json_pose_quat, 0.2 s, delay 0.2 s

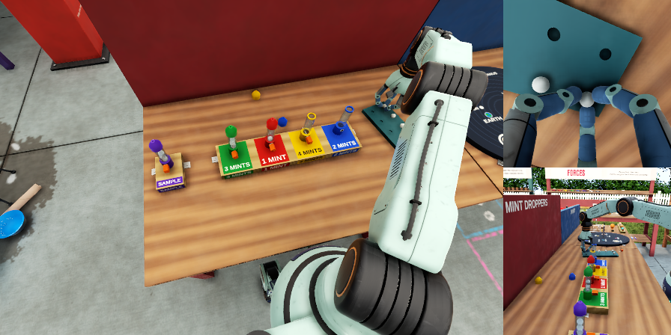R 513 -462 30, 0 -1 -100, 100 2 0, 14, tips 0 -15 147, 13 7 146, -13 7 146. Base. Head -14 62. Camera 34 194 685, 45 -11 -88, -24 -97 0
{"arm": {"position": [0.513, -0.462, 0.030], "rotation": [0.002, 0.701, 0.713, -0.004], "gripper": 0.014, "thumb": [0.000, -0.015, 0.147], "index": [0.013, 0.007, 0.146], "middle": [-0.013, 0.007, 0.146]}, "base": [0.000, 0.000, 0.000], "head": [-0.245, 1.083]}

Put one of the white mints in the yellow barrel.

{"arm": {"position": [0.513, -0.461, 0.040], "gripper": 0.000, "thumb": [0.000, -0.010, 0.144], "index": [0.007, 0.004, 0.143], "middle": [-0.006, 0.003, 0.142]}, "head": [-0.242, 1.083]}
